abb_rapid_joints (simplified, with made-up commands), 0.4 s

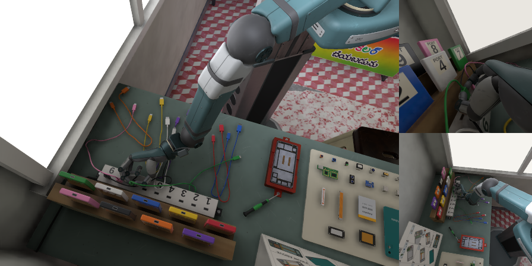R joints 80 101 65 -66 71, 214 -662 853, 69 -64 -32, -64 -76 15, 4, tips 19 34 106, 18 60 108, 6 45 62. Torso joints 842. Base. Camera 447 -595 1599, -39 22 -89, 36 93 7
MoveAbsJ [80.0,100.8,65.2,-66.4,71.4], v10, fine, tool0;
g_MoveTo 3.7;
Set_thumb [19.5,33.5,105.6];
Set_index [18.2,59.7,108.2];
Set_middle [6.4,44.8,62.3];
Set_torso [842.2];
Set_base [0.0,0.0,0.0];

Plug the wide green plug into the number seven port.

MoveAbsJ [80.0,101.9,64.0,-66.0,71.4], v20, fine, tool0;
g_MoveTo 0.0;
Set_thumb [20.4,52.6,95.1];
Set_index [22.5,39.7,96.2];
Set_middle [6.4,45.5,61.6];
Set_base [0.1,0.0,0.0];
